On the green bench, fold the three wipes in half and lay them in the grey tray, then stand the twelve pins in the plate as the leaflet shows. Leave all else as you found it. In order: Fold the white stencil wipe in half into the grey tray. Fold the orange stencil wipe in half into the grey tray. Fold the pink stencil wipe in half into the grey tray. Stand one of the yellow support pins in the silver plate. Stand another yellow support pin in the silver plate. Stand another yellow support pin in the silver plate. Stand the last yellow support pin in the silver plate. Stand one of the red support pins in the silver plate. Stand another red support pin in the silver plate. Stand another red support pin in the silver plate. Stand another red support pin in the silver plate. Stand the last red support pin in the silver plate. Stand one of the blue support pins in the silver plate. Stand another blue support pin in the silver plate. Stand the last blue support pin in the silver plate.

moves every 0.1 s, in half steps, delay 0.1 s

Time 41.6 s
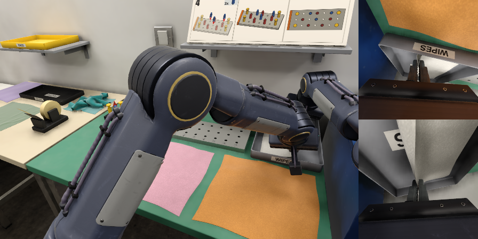C530 R597606423515581557411486543002e576559312 L577606382540574553411517543003e493525316

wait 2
R498498498500500500510 L498498498500500500510
R498498498500500500513 L498498498500500498512
hold
R498496498 L498496498498500498500
R501494496498500498500 L501496496
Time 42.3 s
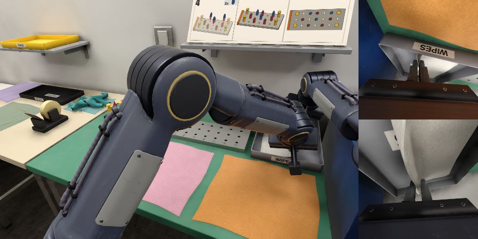C530 R597606423515581557411486543016e576559312 L577606382541574553411518542006e493525316

R503494497 L503494497499500496500
R503494495499500496500 L505494495497500495500
R505494495497500493500 L505494495497500495500
R506494493497500493500 L507494495497500493500
R508496493497500495500 L507496495497500493500
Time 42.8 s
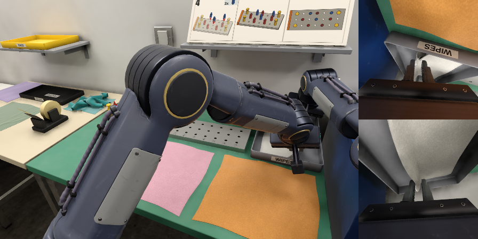C530 R598605423518582555410490543015e575559313 L579605381544574552412523542015e492525317

R510496492497500493500 L508496493497500493500
R508498491497500493500 L508496491497500493500
R506496491497500493500 L508496491497500493500
R506496491497500493500 L508496491
R504496491 L504496493499500496500
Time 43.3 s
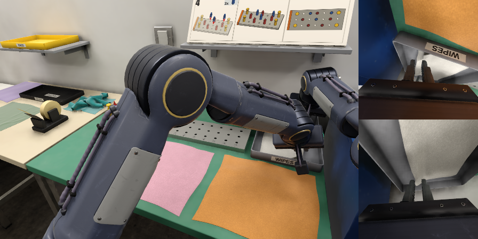C530 R601605421522582553410496543015e575558312 L581604380548572550414529541015e492525317

R502494490498500498500 L500494490
R495492485 L493488486
R487488477500500500500 L488480479
R480480467502500502500e522464466 L482474468
R476478460502500502505 L476472458500500500506
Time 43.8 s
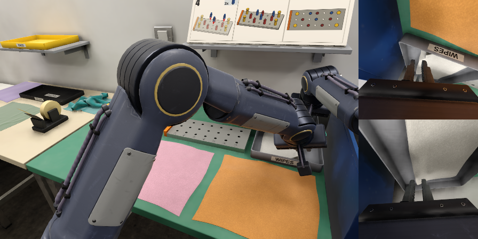C530 R600603417523582552410498544015e577553309 L580601376549572549414531541015e490522315

R470474457501500504500 L470472457
R466474456501500504516 L464474459502500502516
R460474457503500505500 L460476459503500507500
R452474455503500505518 L454478455502500509523
R448478454501500504500 L451484453502500509500
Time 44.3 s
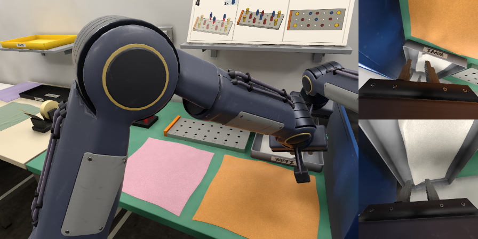C530 R591596405520581554410493544037e580540296 L571594364547572550413527542037e482515305

R448484454499500504503 L448488454504500509500
R445492449 L445494449504500509500
R441498440 L441500442506500511504
R436502435499500496500e484462460 L436504437505500513500
R433504432497500493503 L433506430505500513500
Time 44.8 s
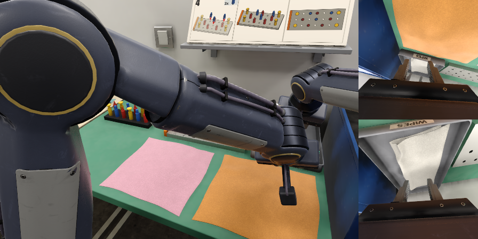C530 R576594391519582555410492544041e577527285 L556592350541574553411518543043e471509294

R429504432497500495500 L431508430507498514500
R433506432497500495500 L432510434507498516503
R441506440495500493500 L439508442505500513500
R449504450 L449508450504500511500
R461504463497500497500 L463506461504500509500
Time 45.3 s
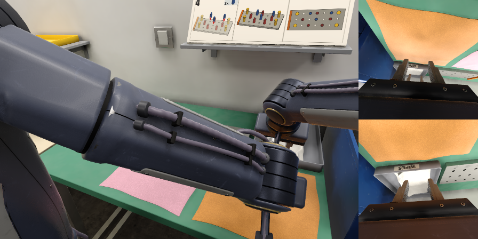C530 R559595374524582552410498544044e570518275 L539595333531575558410504544046e459506284

R475502474 L475504474503500507500
R486500487 L486502489
hold
hold
hold
hold
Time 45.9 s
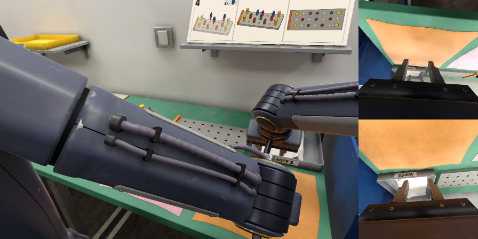C530 R554596369525582551410500544044e567516273 L534596328528576559410500544046e455505282

hold
L501500496
hold
hold
R498500498500500498500
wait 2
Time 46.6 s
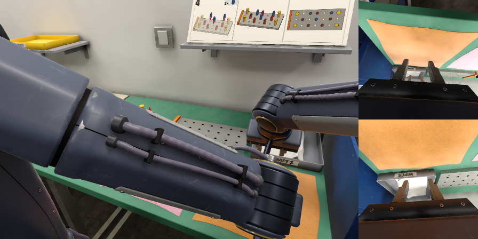C530 R554596369525582552410500544044e567516273 L535596328528576559410500544046e455505282

R498504498 L497504497
R497510497500500500495 L493510496500500500494
R493518494 L489518494
R491524492500500500491 L488526491500500500489
R492530490 L486530491
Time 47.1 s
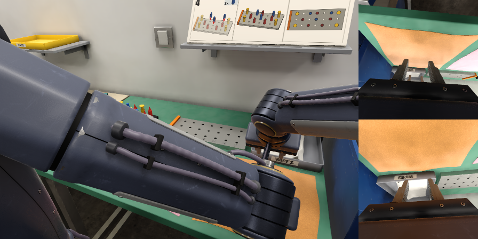C530 R553598369525582551410500544044e567516274 L533598327528576559410500544041e456505281

R492530490500500500489 L486530491
R494526490 L488528491
R496524491 L491524494
R495518495 L495518495
R497514497 L497514497
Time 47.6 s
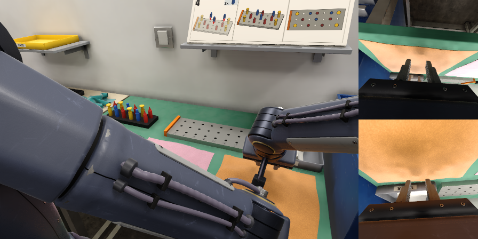C530 R552606366525582551410500544033e566517276 L530606325528576559410500544035e460506277

R498510498 L498510498
R498508498 L498508498
R498508500 L498508498
R498506500 L498508498
R498504500
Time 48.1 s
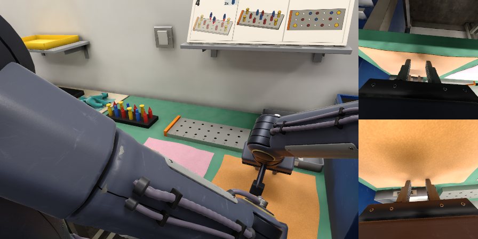C530 R552610366525582551410500544033e566518278 L530609325528576559410500543035e463507275

R498502498 L498502498
L498502500500500500497
hold
hold
L498502498500500500496
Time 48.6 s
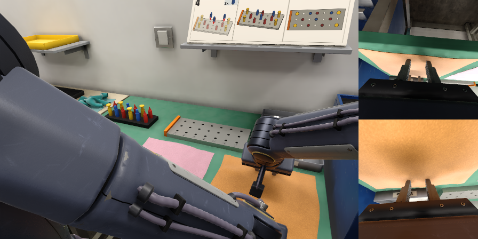C530 R552610366525582551410500544033e566518279 L530610325528576559410500544035e464507274

hold
hold
R498502498500500500494 L498502500500500500496
hold
hold
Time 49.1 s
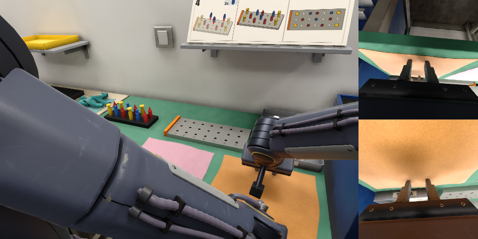C530 R552610366525582552410500544033e566518278 L530610325529575559410500543028e464508274

hold
hold
hold
R498502500500500500493 L498502500500500500493
hold
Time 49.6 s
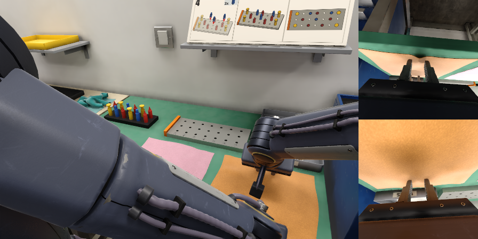C530 R552610366525582552410500544022e566518278 L530610325529575559410500543028e464508274

hold
hold
R498502498500500502496 L498502500500500502495
hold
hold
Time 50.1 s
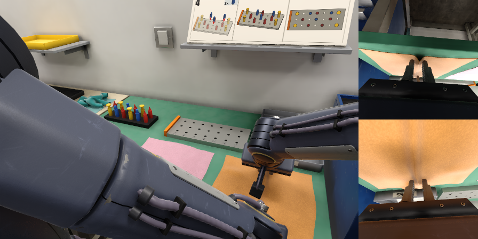C530 R552610366525582552410500544018e566518278 L530610325528575559410500544018e464508274

hold
R498502498498500500495 L498502500500500500495
hold
R498502500
hold
R498502500500500500493 L498502500500500500493
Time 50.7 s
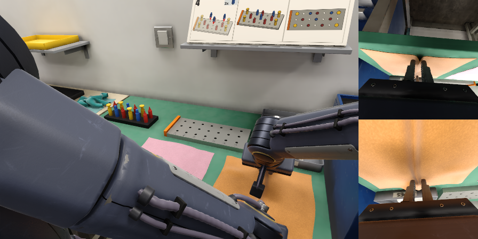C530 R552610366525582551410500544014e566518278 L530610325529575559410500544013e464508274

R498502500500500500493 L498502500500500500493
R498502500500500500495 L498502500500500500495
hold
hold
hold
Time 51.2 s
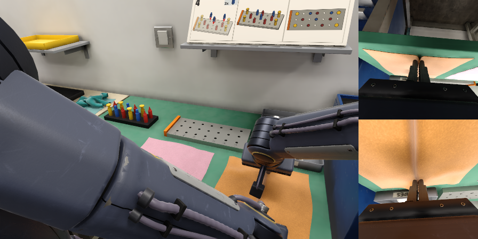C530 R552610366525582552410500544002e566518279 L530610325529575559410500544002e464508274

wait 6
R498496500 L498496500
R498490500 L498490500
R498478500 L500480500
R496470499 L500472498
R496466499 L500468498
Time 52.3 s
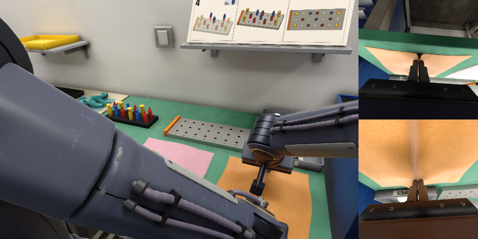C530 R552608366525582551410500544002e566517277 L530608325529575559410500544002e462507275

R498466500 L500466500
R496464501 L498464502
R493460503502500502500e507498485 L496460501
R491456504 L493456503
R489452506502500502500 L491452504
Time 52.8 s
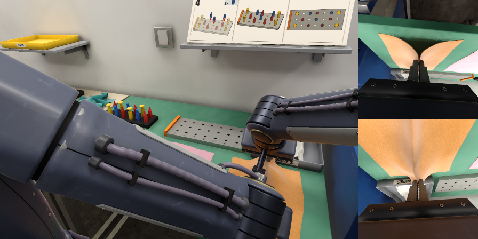C530 R551599367524582552410499544002e566516273 L530598325529575559410500544002e453505281

R484450509503500505500 L488452508
R486452509503500505500 L486454509
R486458509503500505500 L486458509
R483464511503500507500 L488462510500498500500
R484468515503500507500 L487468512
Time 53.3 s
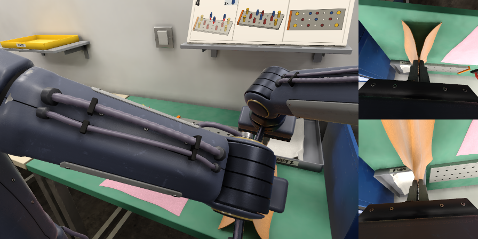C530 R547586369521582553410495544002e566515270 L527586328529575559410500544002e441505287

R484472519505500507500 L484472517
R481474522506500510500 L481476522
R480474526506500511500 L480476526
R480478526506500511500 L480478528
R482482525504498509500 L482482525
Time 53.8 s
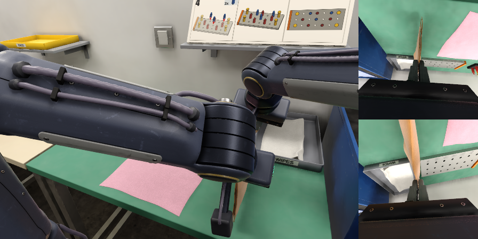C530 R543579375514581556411485544002e566515272 L523578333528576559410500543002e434506293

R488486520505498507500 L488486518
R494492511503500505500 L493492513
R495494503 L497496505
hold
L498498498
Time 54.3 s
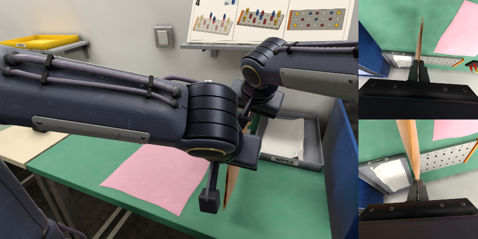C530 R540576380509580559412479542002e566516275 L520575339528576559410500543002e430507295

R500500498
hold
hold
hold
hold
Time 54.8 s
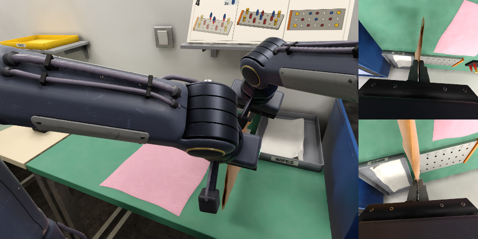C530 R540576380509580559412479542002e566516275 L520575339528575559410500543002e430507295

R500500498
hold
R500498498
hold
hold
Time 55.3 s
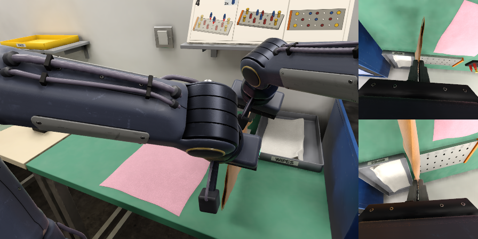C530 R540576380509580559412479542002e566516275 L520575339528575559410500543002e430507295

hold
hold
R501498504502500502500 L501500504
R505498513503500507500 L505500513
R511500527506500511500 L511498527
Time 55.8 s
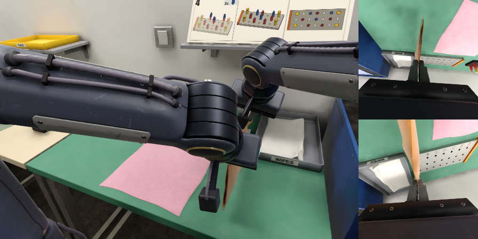C530 R540576381508580559412478542002e566516275 L520576339528575559410500543002e430507295

R515500536509500514500 L515498536
R517500545508500518500 L517500545
R520498549510500521500 L520500549
R523500554510500521500e532532531 L523500554
R523498556510500521500 L523500554
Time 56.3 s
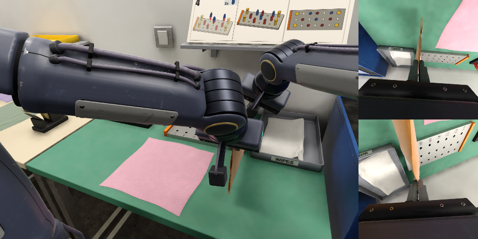C530 R545576393496576565417461540002e571521280 L525576351528576559410500543002e437505294

R523500554510500519500 L521500554
R522500548509500514500 L521500547
R525502544508500512500 L525502544
R528506539508500512500 L528504539
R535510536506500511500 L533510536
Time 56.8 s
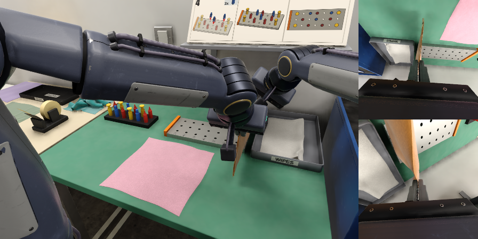C530 R552577407485569570424446537002e578530288 L532577365528576559410500543002e450505296

R538512533504500509500 L538512533
R537516528505500507500 L539514529
R537516526 L537516526
R536518524 L536518524
R534520522 L535520520498502498500
